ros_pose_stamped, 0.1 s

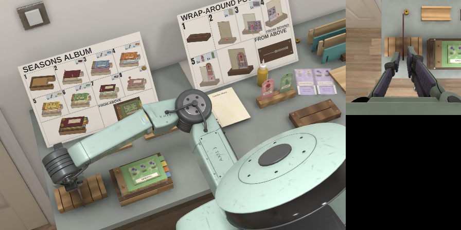R 652 347 160, 45 -2 -89, -5 -100 0, 16. Base. Camera -224 288 1337, 62 -19 -76, -39 -92 -9
pose: {position: {x: 0.6516, y: 0.3467, z: 0.1600}, orientation: {x: 0.972, y: -0.026, z: 0.233, w: 0.006}}
gripper: {position: 0.0157}
base: {forward: 0.0000, left: 0.0000, turn_left: 0.000}

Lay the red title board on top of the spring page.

pose: {position: {x: 0.6526, y: 0.3467, z: 0.1571}, orientation: {x: 0.972, y: -0.026, z: 0.233, w: 0.005}}
